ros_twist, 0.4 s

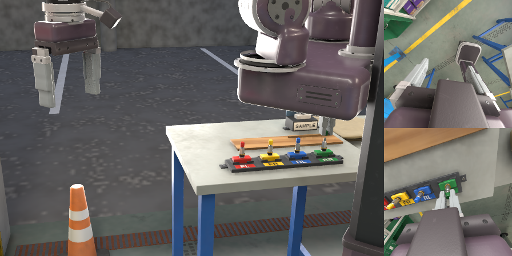R 94 -384 96, 0 0 -100, -77 -64 0, 12. L 323 432 357, 0 0 -100, 0 -100 0, 94. Base. Camera -262 970 562, 50 -80 -33, -85 -53 1

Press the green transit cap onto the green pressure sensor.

right_twist: {linear: {x: 0.000, y: 0.001, z: -0.037}, angular: {x: 0.00, y: 0.00, z: 0.00}}
right_gripper: {position: 0.000}
left_twist: {linear: {x: 0.000, y: 0.000, z: 0.000}, angular: {x: 0.00, y: 0.00, z: 0.00}}
left_gripper: {position: 0.094}
cmd_vel: {linear: {x: 0.000, y: 0.000}, angular: {z: 0.000}}
